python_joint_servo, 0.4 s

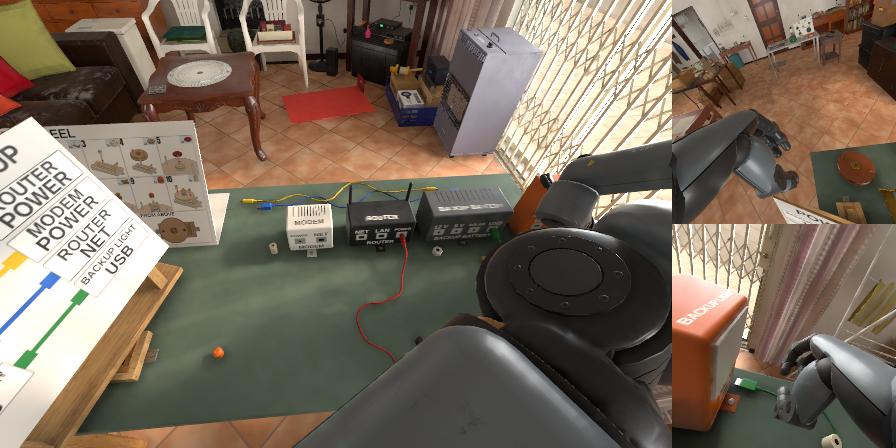R joints 67 129 -124 102 -124 54 -32, 135 -710 60, 13 -23 -96, -70 -71 8, 6, tips 17 30 108, 25 63 109, 6 44 75, -13 41 66. L joints 116 108 -79 103 -99 111 -84, 459 402 498, 26 -13 -96, -18 -98 9, 30, tips 17 -23 123, 26 -70 124, 6 -70 124, -15 -70 121. Torso joints 663. Base. Head -35 50. Camera 113 -44 613, 53 -37 -77, -57 -82 0
right.servo_j([1.175, 2.254, -2.160, 1.773, -2.166, 0.948, -0.564])
right.gripper.move(0.006)
right.move_thumb(0.017, 0.030, 0.108)
right.move_index(0.025, 0.063, 0.109)
right.move_middle(0.006, 0.044, 0.075)
right.move_ring(-0.013, 0.041, 0.066)
left.servo_j([2.029, 1.880, -1.370, 1.804, -1.726, 1.931, -1.473])
left.gripper.move(0.030)
left.move_thumb(0.017, -0.023, 0.123)
left.move_index(0.026, -0.070, 0.124)
left.move_middle(0.006, -0.070, 0.124)
left.move_ring(-0.015, -0.070, 0.121)
torso.move(0.663)
base.move(0.000, 0.000, 0.000)
head.move(-0.611, 0.874)

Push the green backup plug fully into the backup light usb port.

right.servo_j([1.035, 2.076, -2.155, 1.666, -2.252, 0.787, -0.493])
right.gripper.move(0.011)
right.move_thumb(0.017, 0.027, 0.108)
right.move_index(0.025, 0.066, 0.109)
right.move_ring(-0.013, 0.041, 0.065)
left.servo_j([2.029, 1.879, -1.370, 1.803, -1.726, 1.931, -1.473])
left.gripper.move(0.031)
left.move_middle(0.006, -0.069, 0.125)
head.move(-0.608, 0.872)
